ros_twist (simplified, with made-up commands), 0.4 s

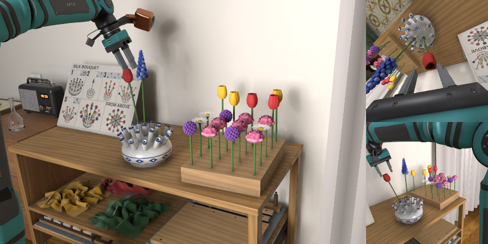R 180 599 320, 37 8 -93, -80 53 -28, 50. Base. Camera 740 -611 570, -28 90 -34, 96 28 -6

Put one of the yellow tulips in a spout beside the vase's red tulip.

twist: {linear: {x: 0.192, y: 0.071, z: 0.037}, angular: {x: 0.14, y: 0.14, z: -0.17}}
gripper: {position: 0.050}
cmd_vel: {linear: {x: 0.000, y: 0.000}, angular: {z: 0.000}}
